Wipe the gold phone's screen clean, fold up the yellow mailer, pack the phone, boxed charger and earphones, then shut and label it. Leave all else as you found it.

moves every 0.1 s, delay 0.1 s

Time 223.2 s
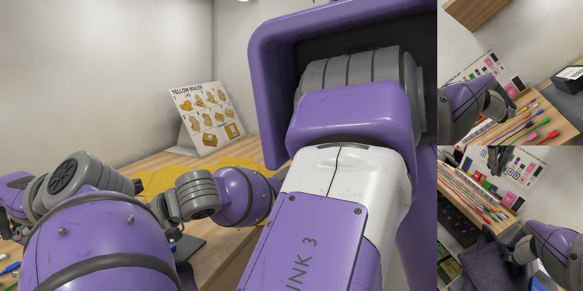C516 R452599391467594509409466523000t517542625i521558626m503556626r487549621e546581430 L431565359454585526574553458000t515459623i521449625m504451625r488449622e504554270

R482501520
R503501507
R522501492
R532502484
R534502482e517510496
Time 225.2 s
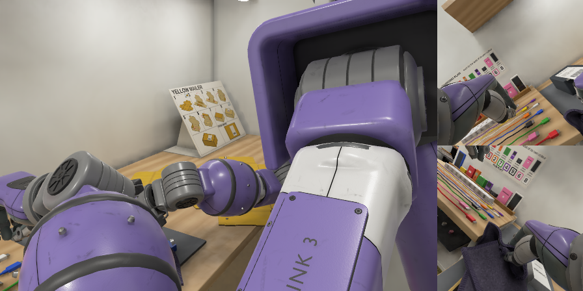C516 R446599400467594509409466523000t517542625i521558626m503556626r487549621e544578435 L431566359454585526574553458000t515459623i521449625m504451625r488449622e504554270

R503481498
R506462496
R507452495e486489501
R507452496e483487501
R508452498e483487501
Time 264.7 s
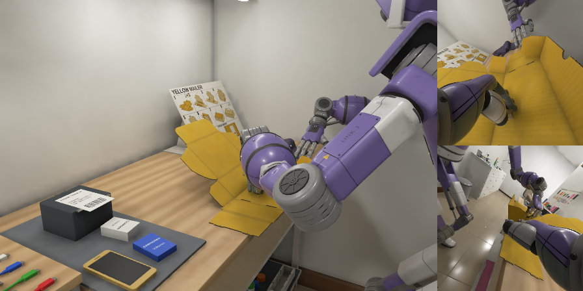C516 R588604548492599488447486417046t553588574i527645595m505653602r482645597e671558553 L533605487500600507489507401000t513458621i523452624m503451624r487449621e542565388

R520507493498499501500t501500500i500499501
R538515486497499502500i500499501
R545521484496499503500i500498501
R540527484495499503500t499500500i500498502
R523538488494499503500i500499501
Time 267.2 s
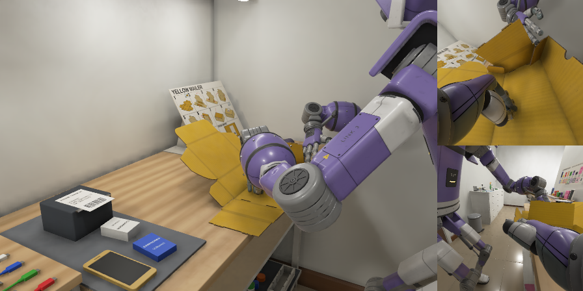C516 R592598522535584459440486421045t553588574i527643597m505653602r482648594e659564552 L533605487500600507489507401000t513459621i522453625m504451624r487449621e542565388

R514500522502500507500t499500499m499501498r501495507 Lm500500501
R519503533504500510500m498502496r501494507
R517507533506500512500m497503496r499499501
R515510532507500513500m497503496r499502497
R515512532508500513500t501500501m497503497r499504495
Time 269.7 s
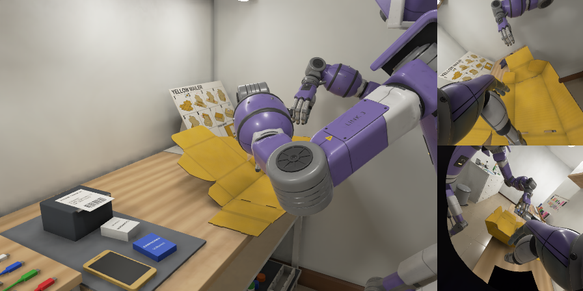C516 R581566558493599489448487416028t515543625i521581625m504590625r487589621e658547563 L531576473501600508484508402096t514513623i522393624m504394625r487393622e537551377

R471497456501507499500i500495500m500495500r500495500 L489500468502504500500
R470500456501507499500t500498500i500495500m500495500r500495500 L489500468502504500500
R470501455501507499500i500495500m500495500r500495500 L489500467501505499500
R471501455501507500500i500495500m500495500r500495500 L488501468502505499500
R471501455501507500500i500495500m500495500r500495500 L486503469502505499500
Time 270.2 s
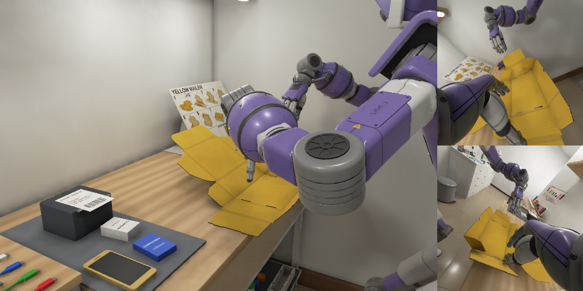C516 R565564534495600493437492423021t515542625i521573625m504582625r487581621e645552562 L525576456503599511476512404096t515512623i521394624m504394625r487393622e543542361

R470503455501508499500i500495500m500495500r500495500 L484507471501505499500
R471508458502508499500i500495500m500495500r500495500 L481510475500505500500
R475521466501507499500i500495500m500495500r500495500 L479512478500505500500
R480535475500505500500i500495500m500495500r500495500 L478515479499504500500
R488545489500504501500i500495500m500495500r500495500 L478516482499504500500
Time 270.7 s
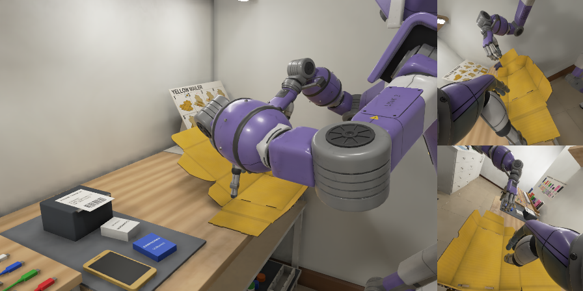C516 R550569511497600497426495432014t515541625i521565625m504574625r487573621e626558555 L516580441505599514467515407096t515512623i521394624m504394625r487393622e547538355

R494551499500504501500i500495500m500495500r500495500 L477516483500505500500
R497555503i500495500m500495500r500495500 L476517483500505500500
R499551502500502500500i500495500m500495500r500495500 L478516484499504500500
R500532501i500495500m500495500r500495500 L487510490499503501500
Ri500494500m500495500r500495500 L496503497
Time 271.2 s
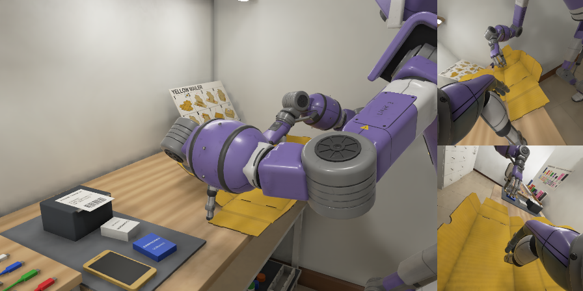C516 R546595508496600497423495437006t515541625i521558626m504567625r487565621e632568548 L503589431507599513459515410096t515512623i521394624m504394625r487393622e545543360

R501501501i500494500m500495500r500495500
Rm500495500r500495500
Rt500501500m500495500r500495500
Rm500495500r500495500
R500500500m500495500r500495500 Lt519482501i502486494m500487497r499485494
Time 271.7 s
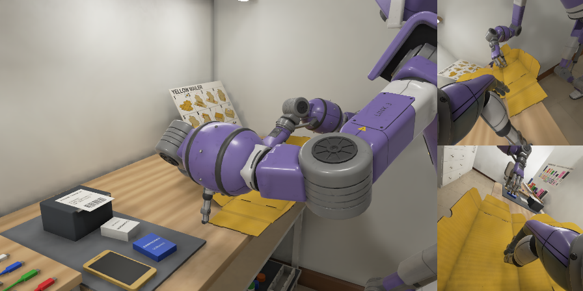C516 R546597509496600497422495437000t515540625i521552626m504559625r487558622e633569548 L502589430506599513458514410096t515512623i521394624m504394625r487393622e544544360

Rm500495500r500495500 Lt520470502i502488495m500483495r498484493
Rm500495500 Lt517467502i503491496m500483494r497484492
Rt501510497i500494498m500499499 Lt511463495i502494496m500484492r497485490
Rt503522491i499487494m500497497 Lt507461487i501494496m500484491r498485490
Rt503526488i498485493m500496497 Lt505462483i501494496m500487493r499486489
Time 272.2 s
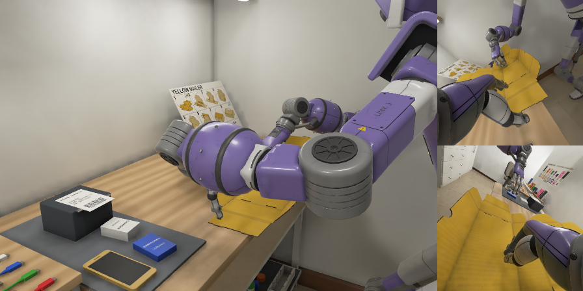C516 R546597509496600497422495437000t515541625i521551626m504552625r487551622e633569548 L502589430506599513458514410083t537476625i524382619m504373618r484373612e544544360

Rt503519492i498488495m500497499 Lt500466479i501493496m501491495r499489490
Rt503508497i501493497m500499500 Lt497471477m501494497r499493492
Rt503501499i504496499m500501501 Lt497478477i500494496m500494497
Ri502497499 Lt499487484i500494495m500495497r500498498
Rt501501499m500501500 Lt499494492i500494495m500495496
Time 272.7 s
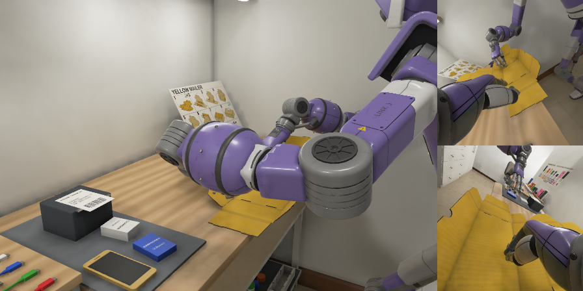C516 R546597509496600497422495437000t514544624i521552626m504553625r487551622e633569548 L502589430506599513458514410042t541423593i525376615m505356609r482356598e544544360

Lt502498496i501494495m500495496
Lt503499497i501494495
R500502500 L495504502t504499498i501494495m500496497
R500505500 L485512507t504499498i501494495m500497497
R500508500 L477519511t503499497i501494495
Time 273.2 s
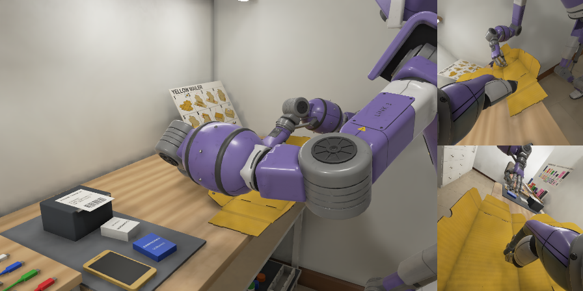C516 R546598509496600497422495437000t514543623i522552626m504553625r487551622e633569548 L502590430506599513458514410041t545416583i525372612m504349604r483355597e544544361

R499509500 L475520513t503499497i500494495
R500509500 L476521514t503499497i500494495
R500508500 L477520514t502499498i500494495
R500508500 L477520516t500500499i501495494
R500508500 L477520517i501495494
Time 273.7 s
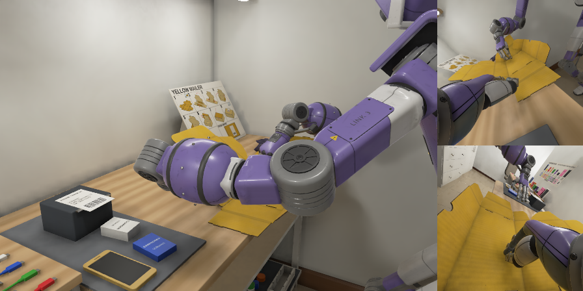C516 R546602509496600497422495437000t514543623i522552626m504553625r487551622e634570546 L489601437506599513458515411044t549415579i526364605m504347602r483355597e536551378

R500508500 L482520519t500500499i501494493
R500508500 L493518522t502499498
R500509500 L505517524t503499498
R501512500t503515494i499491496m501496498 L514515523t503499498
R501514500t505529486i498482492m501492496 L516511519t502499497e506509495
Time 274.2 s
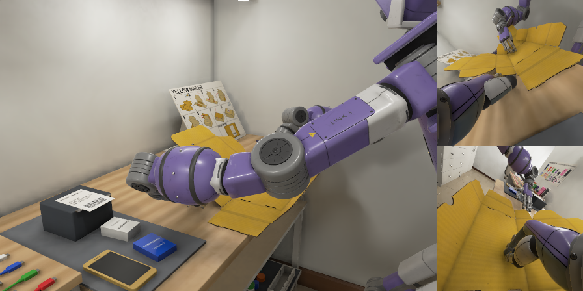C516 R546605509495600497422494437000t514543623i522551626m504554625r487551622e635571546 L483611448506599513458514410046t550414577i526358598m504347602r483355597e532553395

Rt507538478i497478488m501490495 L513507515t502499497i507491490
Rt507535479 L503502505t501499498i507492489
Rt509534480i499480489 Lt501499499i506493490
Li503496494
Li498502502
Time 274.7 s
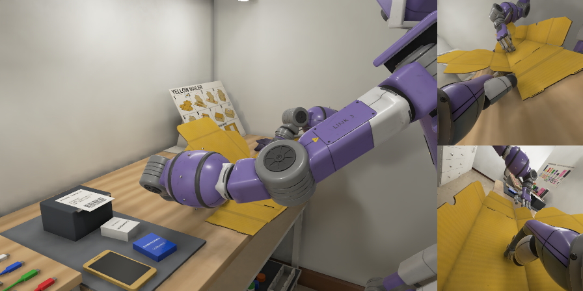C516 R545605508494600496422493437000t512548622i521547624m505553624r487551622e635571545 L487614453506599513458514410047t553412574i531352591m504347602r483355597e534556394

Li493506508
L497500501i489511512
Lt500500501i490509510
Rt508529482i498482490m500490495 Lt501500501i494508508
Rt507521488i499487494m499493497 Li503498499
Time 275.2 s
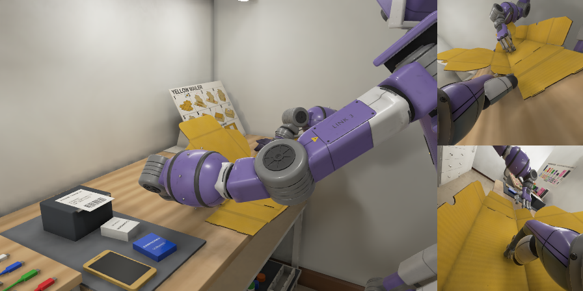C516 R545605508494600496422493438000t512549622i521547624m505554624r487551622e635572545 L487614453506599513458514410042t553412574i521361601m504347602r483355597e533556394

Rt505514493i500492497m499496499 Lt499500500i507494495
Rt504505497i502497499m500499500 Li507494493
Rt504498500i503503502m500502502 Li506495493
Rt503497500 L502497500i506496494
Rt504509496i500497499m500499500 L509487498500501500500t501500500i505495492
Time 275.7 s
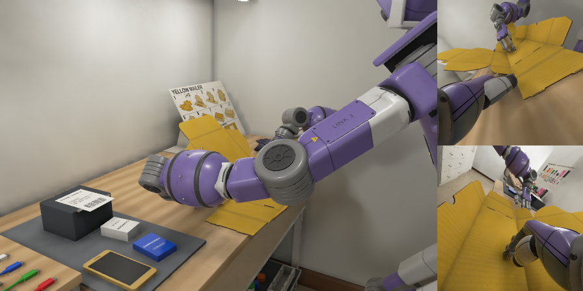C516 R545605508494600496422493437000t512546622i522547624m503553624r487551622e635571545 L487614453506599513458514410044t553412574i527358598m504347602r483355597e533556394

Rt506524488i498488494m501494497 L517479497500502499500i502496495
Rt508534480i498483490m501491495 L524479499500502499500i498498499
Rt508532481i499483490 L527483503t500500499i495504506
Rt510531482i501484491 L527487506i493505507
L527490510i495508509
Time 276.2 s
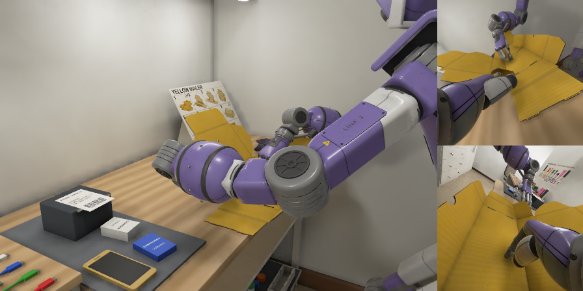C516 R545605508494600496422493437000t510550620i519545623m502554624r487551622e635572545 L497605453506599512456513411046t553412574i527355595m504347602r483355597e537556382

Rm503490496 L526496515i499504504
Rt509529483m503489496 L517499509t500500501i503499499m503498498
Rt508527484i500485492m502490497 L496500485t501500501i504496495m504498498
Rt506520489i500489495m501492498 L482500463i503496496m503499500
Rt504512493i501494498m500495499 L485501455t499500500m501499500e505486477
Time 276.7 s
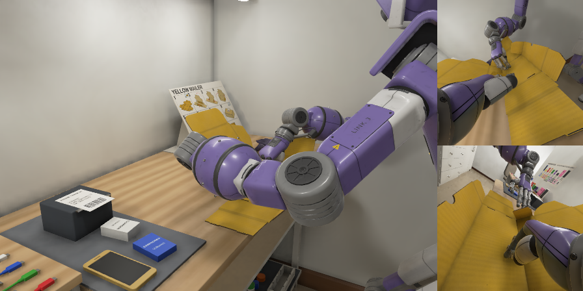C516 R545605509494600496422493437000t511552620i520545623m503555624r487551622e635572545 L506602454506599512456514411044t554412574i525358599m506347602r483355597e540556376

Rt504504497i504499500m500498500 L499504455m498500501
Rt504496501i504504502m500501502 L515507458i500499499m498500500
Rt502495501i502505502 L528508459i500499498m498499499
Ri502506502 L533508461t501500500m499500499
Rm500502502 L535508465t502500501i500498498
